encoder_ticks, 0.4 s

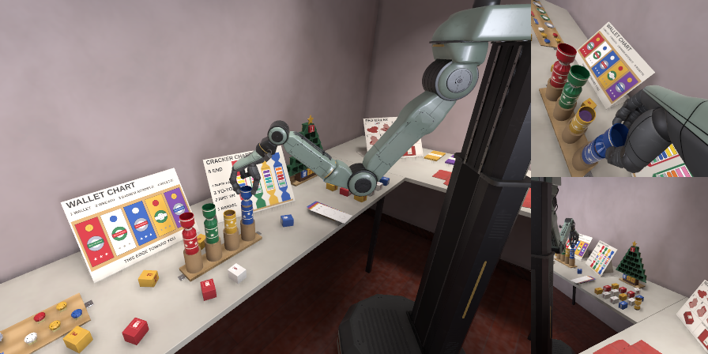R joints -2 27 99 -7 -90 9, 724 19 236, 1 1 -100, 99 -16 1, 38, tips 19 26 148, 31 82 150, 8 83 149, -14 51 68. Torso joints 699. Base. Camera 521 952 727, 12 -90 -42, -99 -12 -2
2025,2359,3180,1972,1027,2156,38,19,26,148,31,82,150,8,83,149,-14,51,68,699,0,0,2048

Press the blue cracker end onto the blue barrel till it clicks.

2022,2348,3165,1967,1055,2159,23,22,54,141,28,67,146,7,72,145,-14,51,68,699,0,0,2048
